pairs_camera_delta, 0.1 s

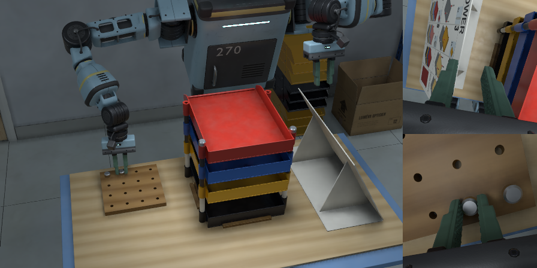R -277 125 1817, 4 92 39, -99 9 -12, 19. L 366 -161 1571, 7 92 39, -97 15 -18, 30. Base. Camera 1240, 0 -80 -60

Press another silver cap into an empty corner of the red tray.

R: position x=+0 y=-16 z=-12 grip=-19 | L: position x=+0 y=+0 z=+0 | base forward=+0 left=+0 turn_left=+0.0
